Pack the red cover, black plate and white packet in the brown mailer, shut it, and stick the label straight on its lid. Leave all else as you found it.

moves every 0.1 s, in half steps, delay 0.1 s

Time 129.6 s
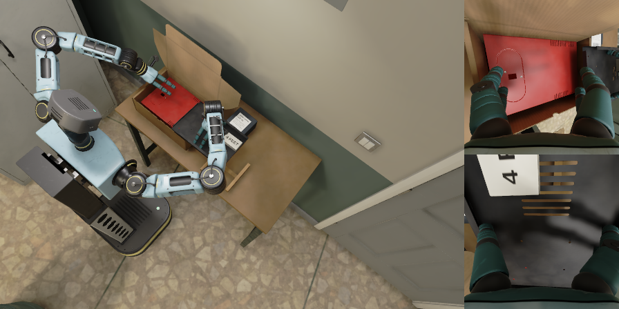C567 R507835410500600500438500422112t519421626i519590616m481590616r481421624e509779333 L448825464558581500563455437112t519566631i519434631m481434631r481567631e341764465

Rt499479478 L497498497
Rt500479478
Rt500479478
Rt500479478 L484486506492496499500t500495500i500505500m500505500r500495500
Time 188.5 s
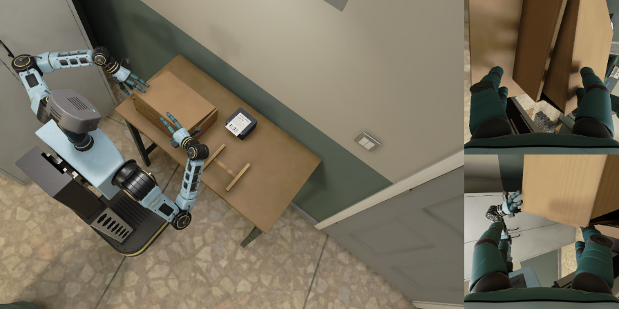C567 R461824408440542568528591468112t518433631i519567631m481566631r481434631e475849313 L414840466561576477572435473112t519566631i519434631m481434631r481569630e308800456

Ri500499500 Lr500496502
hold
Lr500495502
hold
R499498496 Lr500495502
Lr500495502
hold
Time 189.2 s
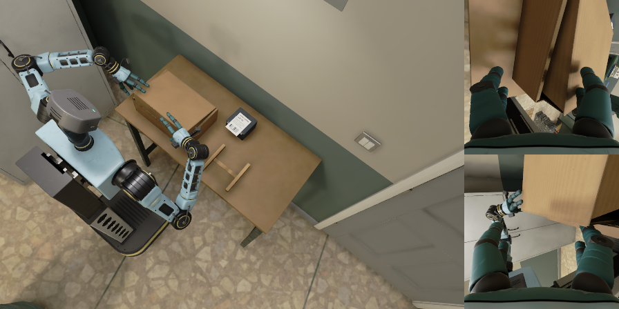C567 R461824407440542568528591468112t518433631i519566631m481566631r481434631e475849313 L414840466561576477572435473112t519566631i519434631m481434631r481567630e308800456

Lr500495502
hold
Lr500494502
R509492486t500512500i500487500m500488500r500512500 L497506497501500502500
R527476464e503496492 L495512494
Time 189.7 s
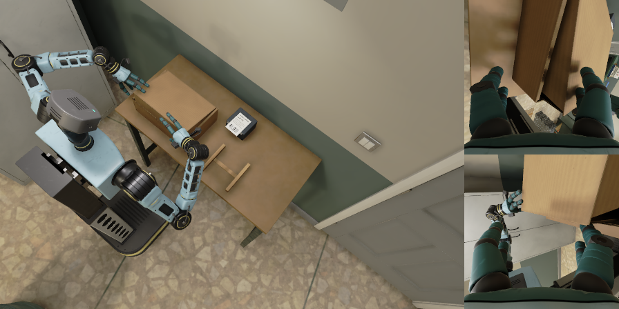C567 R461824407440542568528591468112t518434631i519565631m481566631r481434631e475849313 L414840466561576477572435473112t519566631i519434631m481434631r481567631e308800456

R539466445t500510500i500488500m500490500r500511500 L492520491501500504500
R543464439t500510499i500489499m500490499r500511499 L492524491r500495502
R539470447t500511500i500488500m500490500r500511500 L492526491503500503500
R535478459t500511500i500488500m500490500r500511500 L493528492503500503500
